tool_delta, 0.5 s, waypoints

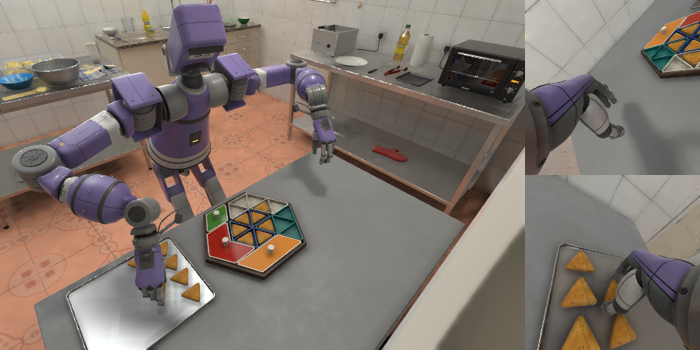R -253 703 391, 0 100 0, 20 0 -98, 32, tips 15 14 124, 15 78 125, 6 44 72, -10 40 63. L 226 594 877, 0 100 0, -35 0 93, 50, tips 15 -15 125, 24 -79 126, 7 -79 125, -10 -40 66. Base. Camera 1602, 1 62 79, 100 -2 0

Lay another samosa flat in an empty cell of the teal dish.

R510495475500501496484t501506499i500495499m500500495r500501496 L500500500500500500499t500500500i500500500m500500500r500500500 B500500500
